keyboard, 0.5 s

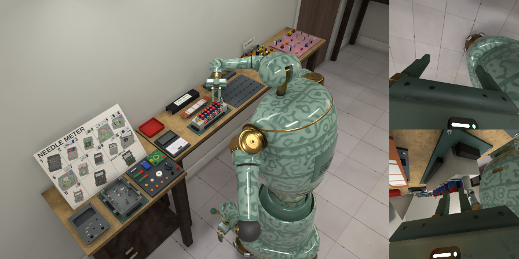R 41 1103 1293, -7 50 -87, 100 1 -8, 22. L 68 1486 714, 0 100 0, 70 0 71, 110. Base. Camera 1983, -5 71 70, 100 7 0

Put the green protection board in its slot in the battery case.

R> d10 r37 w7 i3 e3 l2
